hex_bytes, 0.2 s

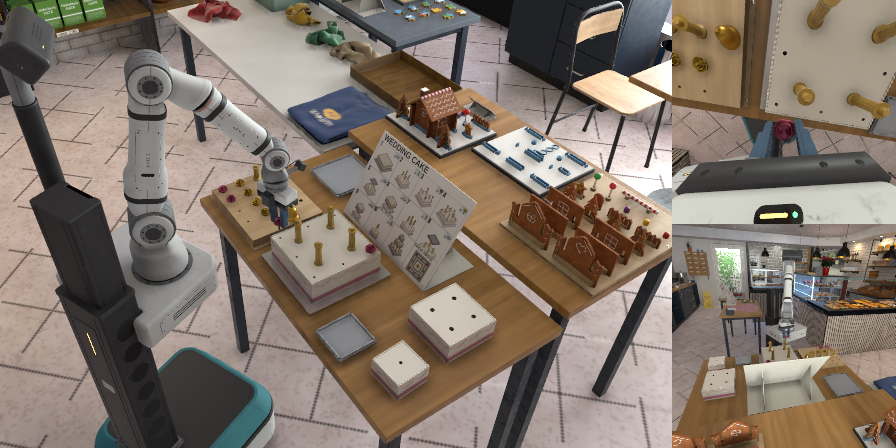R -152 1154 1335, 1 100 0, 75 0 -66, 29. Base. Camera 1330, 0 66 75, 100 -1 0

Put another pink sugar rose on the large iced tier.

76FA517A2800800800CD0800800800
